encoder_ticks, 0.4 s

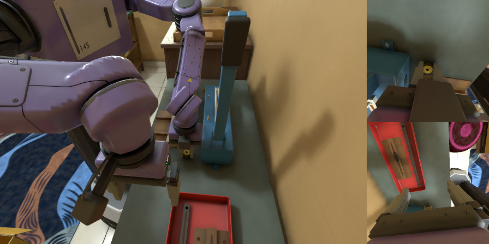R joints 126 64 48 107 -51 -92 -43, 482 -328 196, 0 0 -100, -96 -29 0, 94. L joints 84 -6 66 68 -63 -83 26, 454 -87 21, -2 7 -100, -96 -29 0, 24. Torso joints 772. Base. Camera 624 -451 524, -32 67 -67, 91 40 -4
3476,2777,2590,3268,1466,1005,1554,94,3000,1979,2800,2827,1328,1104,2343,24,772,0,0,2048

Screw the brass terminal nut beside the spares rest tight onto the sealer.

3476,2777,2590,3267,1466,1005,1553,94,3019,1991,2821,2851,1343,1075,2361,19,771,0,0,2048
